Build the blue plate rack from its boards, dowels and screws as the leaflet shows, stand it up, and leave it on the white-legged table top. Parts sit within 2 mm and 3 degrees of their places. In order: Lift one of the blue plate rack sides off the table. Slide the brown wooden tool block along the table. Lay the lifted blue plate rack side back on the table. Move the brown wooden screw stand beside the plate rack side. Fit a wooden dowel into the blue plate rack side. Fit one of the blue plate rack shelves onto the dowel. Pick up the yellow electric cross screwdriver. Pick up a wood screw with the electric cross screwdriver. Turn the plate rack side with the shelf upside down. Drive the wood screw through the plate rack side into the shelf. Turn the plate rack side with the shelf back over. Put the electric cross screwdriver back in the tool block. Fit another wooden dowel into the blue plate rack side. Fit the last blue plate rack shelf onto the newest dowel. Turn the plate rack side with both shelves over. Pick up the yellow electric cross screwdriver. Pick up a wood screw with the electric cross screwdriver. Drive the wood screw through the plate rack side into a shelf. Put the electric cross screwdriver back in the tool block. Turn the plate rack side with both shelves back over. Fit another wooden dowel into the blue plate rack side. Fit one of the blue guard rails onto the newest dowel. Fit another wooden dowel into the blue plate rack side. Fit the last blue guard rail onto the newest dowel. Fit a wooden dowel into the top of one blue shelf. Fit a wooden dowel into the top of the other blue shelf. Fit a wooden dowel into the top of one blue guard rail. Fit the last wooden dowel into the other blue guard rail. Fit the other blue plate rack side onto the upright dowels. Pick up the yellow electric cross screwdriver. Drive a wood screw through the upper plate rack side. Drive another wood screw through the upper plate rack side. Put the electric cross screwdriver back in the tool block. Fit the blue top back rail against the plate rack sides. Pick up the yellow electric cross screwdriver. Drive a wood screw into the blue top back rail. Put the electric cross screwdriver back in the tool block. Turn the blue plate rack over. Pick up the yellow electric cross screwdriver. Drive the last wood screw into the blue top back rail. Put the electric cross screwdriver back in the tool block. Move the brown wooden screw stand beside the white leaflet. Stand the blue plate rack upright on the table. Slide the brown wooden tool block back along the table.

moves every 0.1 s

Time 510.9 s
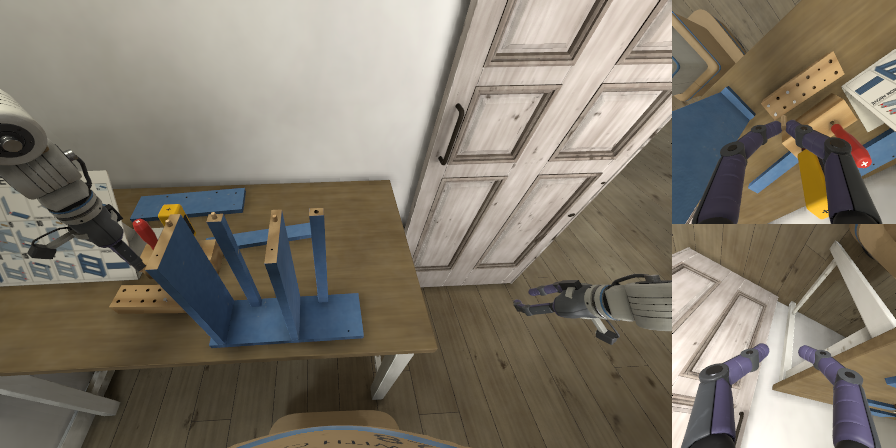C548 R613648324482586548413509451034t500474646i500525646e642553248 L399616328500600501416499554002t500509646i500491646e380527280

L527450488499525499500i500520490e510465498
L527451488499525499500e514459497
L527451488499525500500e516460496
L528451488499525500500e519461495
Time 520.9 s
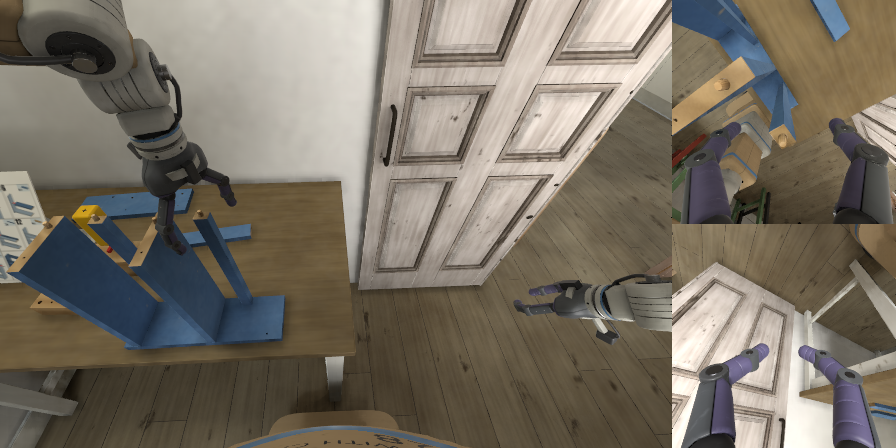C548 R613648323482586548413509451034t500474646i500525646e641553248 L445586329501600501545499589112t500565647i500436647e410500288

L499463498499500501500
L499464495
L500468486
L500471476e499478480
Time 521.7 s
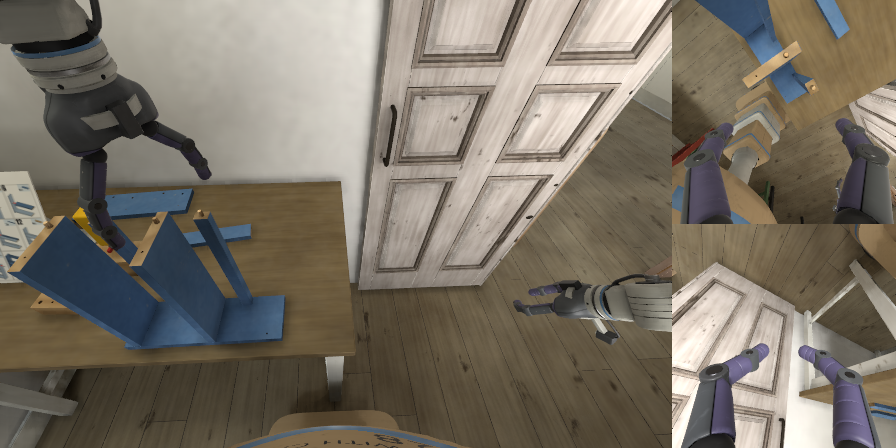C548 R613648324482586548413509451034t500474646i500525646e641553248 L446561313500600501545499589122t500569646i500431647e406484272

L500513485
hold
L499500498
hold
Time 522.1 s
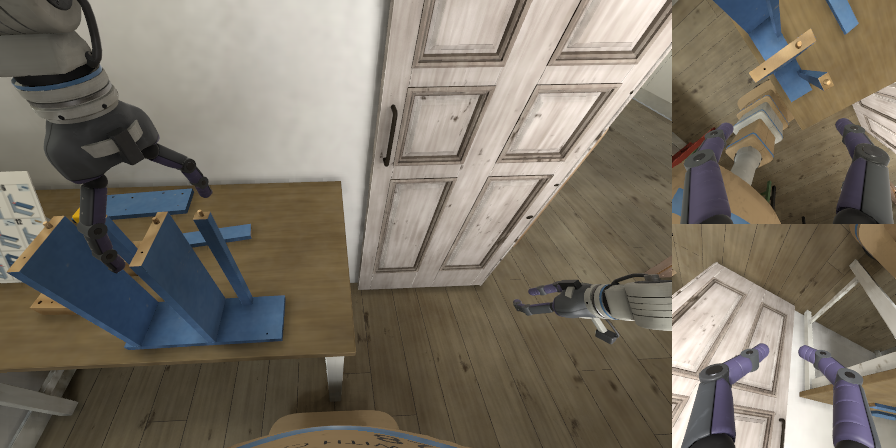C548 R613648324482586548413509451034t500474646i500525646e641553248 L446565309500600500545500589122t500569646i500431647e404486272

hold
hold
L498499498
hold
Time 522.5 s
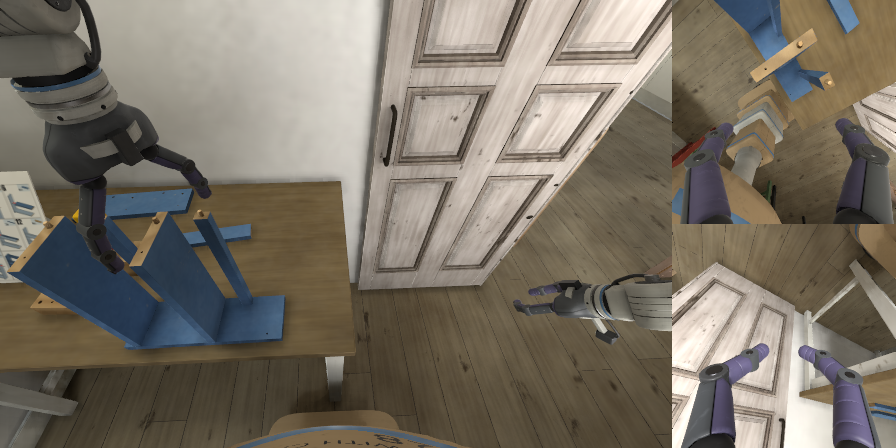C548 R613648324482586548413509451034t500474646i500525646e641553248 L446565309500600500545500589122t500569646i500431647e404486272

L498499498
hold
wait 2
B499501498
B497505493
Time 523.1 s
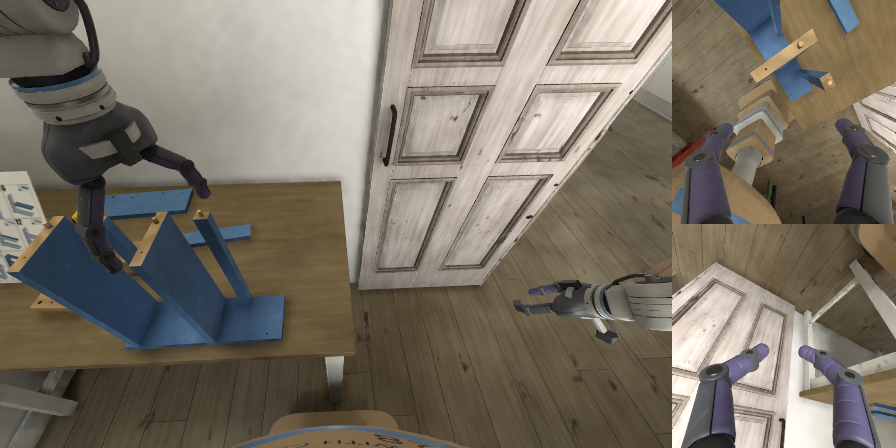C548 R613648324482586548413509451034t500474646i500525646e641553248 L446565309500600500545500589122t500569646i500431647e403486272

B494510486
B491516479
B489522472
B486527464
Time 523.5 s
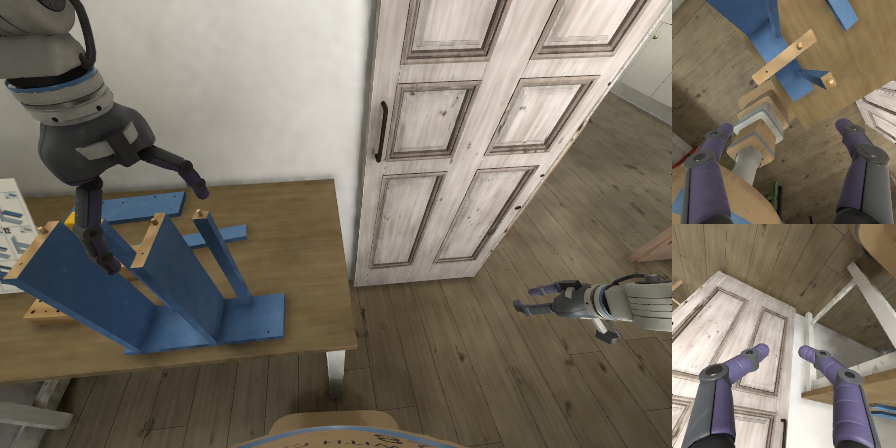C548 R612648323482586548413509451034t500474646i500525646e641553248 L445565308500600500545500589122t500569646i500431647e402486272

B483531458
B480537451
B478541445
B477545441
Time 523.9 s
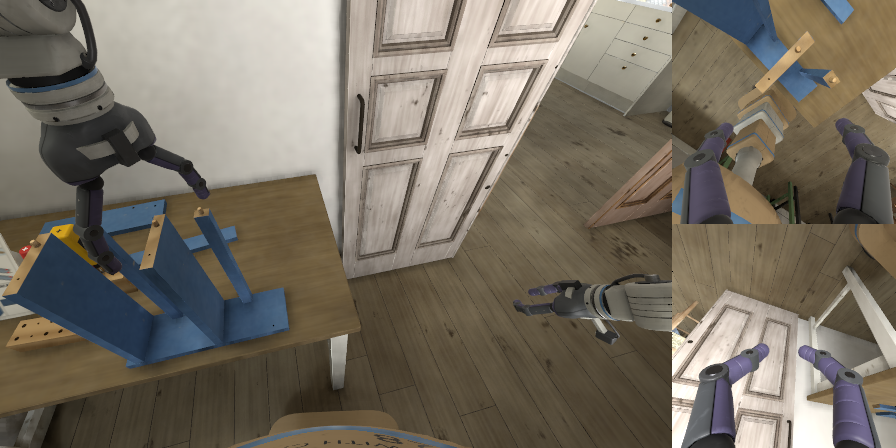C548 R612648323482586548413509451034t500474646i500525646e641553248 L445565308500600500545500589122t500569646i500431647e403486272

B475549436
B473552431
B472555427
B471557425
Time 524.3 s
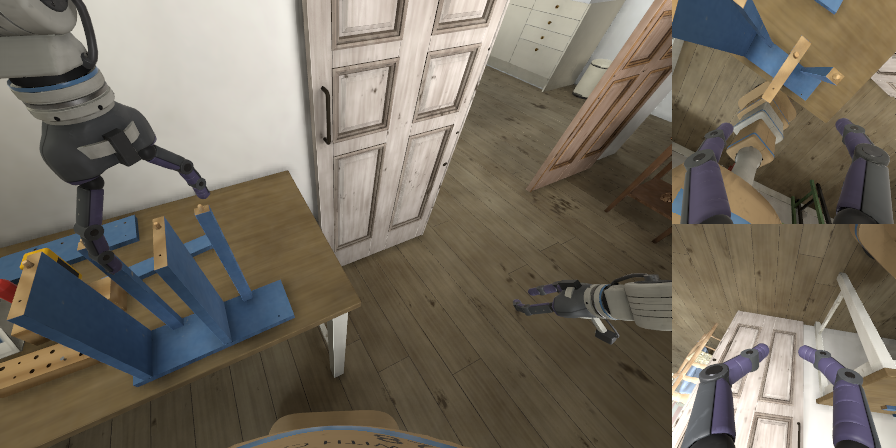C548 R612648324482586548413509451034t500474646i500525646e640553248 L445565309500600500545500589122t500569646i500431647e403486272

B471557425
B471558424
B471559423
B471560422
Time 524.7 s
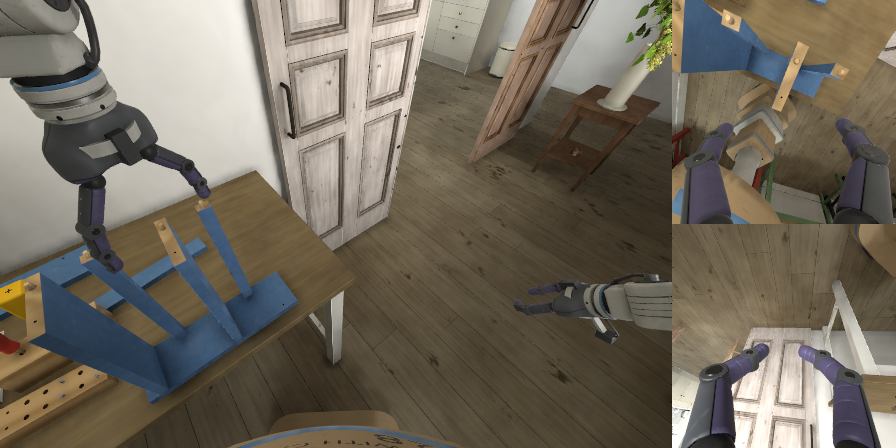C548 R613648324482586548413509451034t500474646i500525646e641554248 L445565309500600500545500589122t500569646i500431647e403486273

B471559423
B471557425
B473554429
B474552432
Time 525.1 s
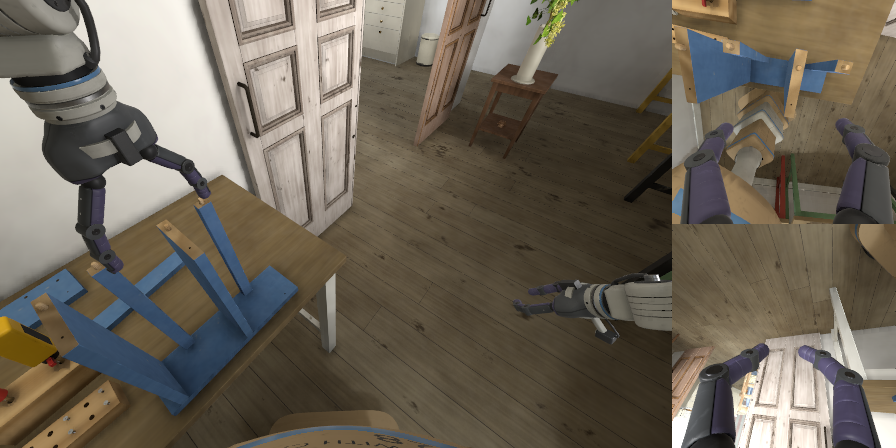C548 R613648324482586548413509451034t500474646i500525646e641554249 L446565309500600500545500589122t500569646i500431647e404486273

B475550435
B477546440
B479540446
B480536452
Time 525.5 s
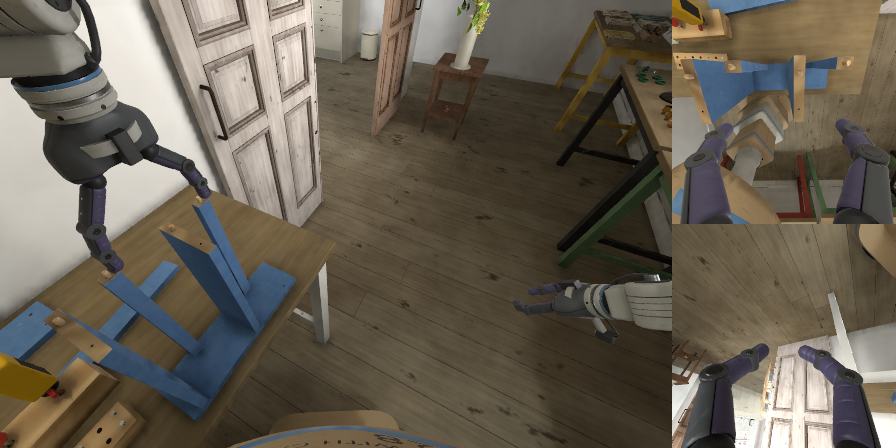C548 R613648324482586548413509451034t500474646i500525646e642554248 L446565309500600500545500589122t500569646i500431647e404486273

B483532459
B486527464
B489521471
B491516479
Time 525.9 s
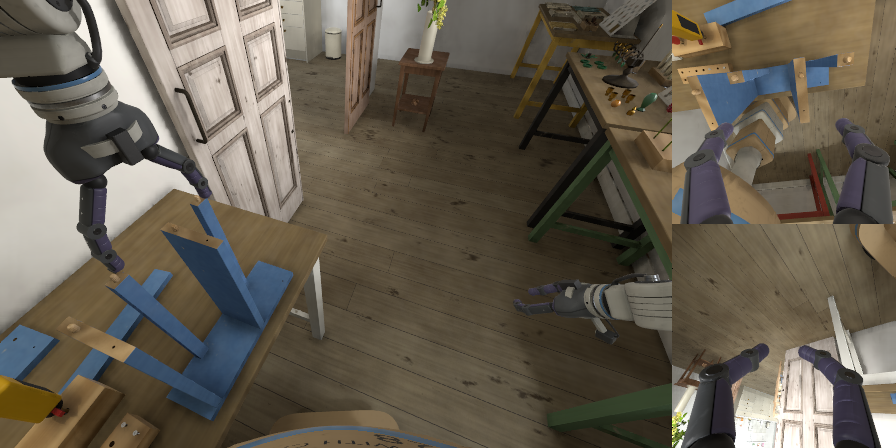C548 R613648324482586548413509451034t500474646i500525646e642554248 L446565309500600500545500589122t500569646i500431647e404486273

B494510486
B497505493
hold
hold
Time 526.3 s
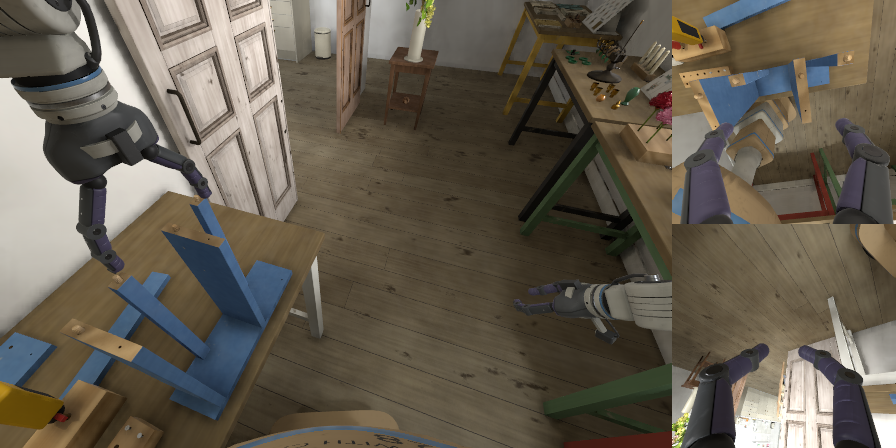C548 R613648324482586548413509451034t500474646i500525646e641554248 L446565309500600500545500589122t500569646i500431647e404486273

hold
hold
hold
hold
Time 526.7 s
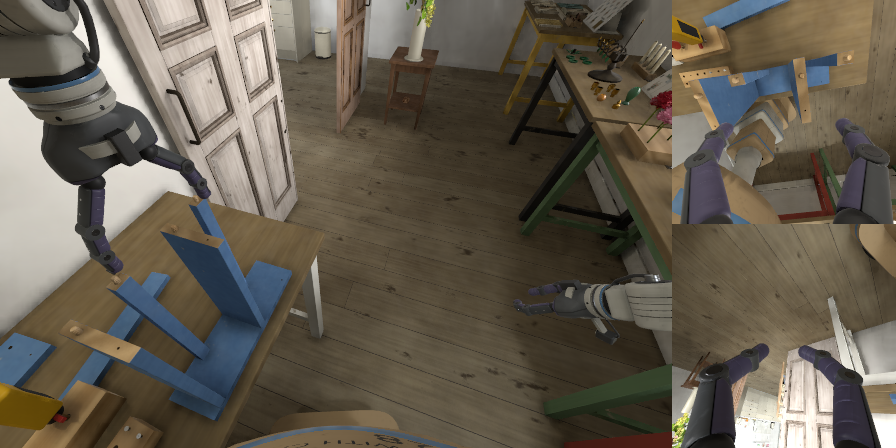C548 R613648324482586548413509451034t500474646i500525646e641553248 L446565309500600500545500589122t500569646i500431647e403486272

hold
hold
B501503496
B502508491
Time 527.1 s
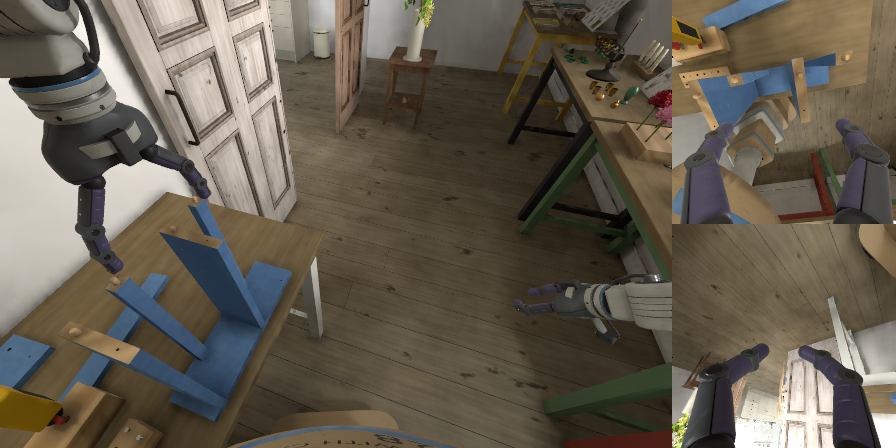C548 R613648324482586548413509451034t500474646i500525646e641553248 L445565309500600500545500589122t500569646i500431647e403486272

B501509491
hold
hold
hold
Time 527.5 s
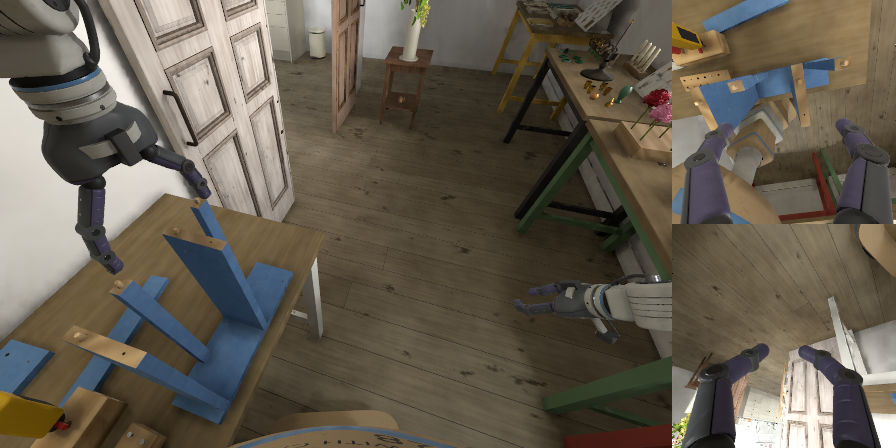C548 R613648324482586548413509451034t500474646i500525646e642553248 L446565308500600500545500589122t500569646i500431647e404486272

hold
hold
hold
hold
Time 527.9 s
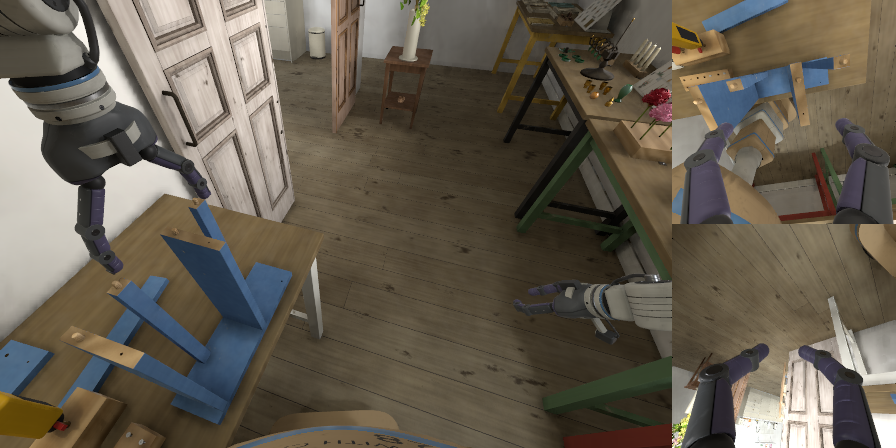C548 R613648324482586548413509451034t500474646i500525646e641553248 L446565309500600500545500589122t500569646i500431647e403486272

hold
hold
L492498504501488498500
L484497509501475495500
